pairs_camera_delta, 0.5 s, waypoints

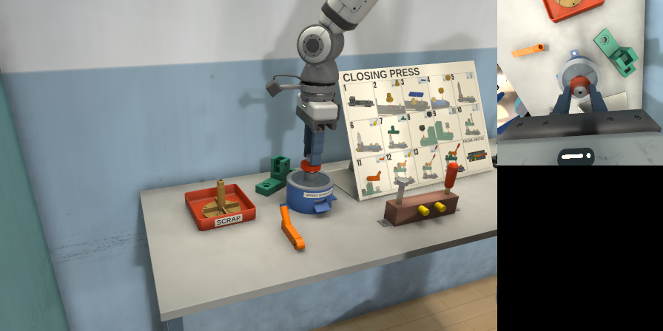R 133 -21 775, 0 91 41, -17 -41 90, 32. Camera 408, 0 -91 -40

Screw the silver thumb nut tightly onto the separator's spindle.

position x=+0 y=-1 z=+0 rotation rx=-0.1 ry=-58.7 rz=-26.0
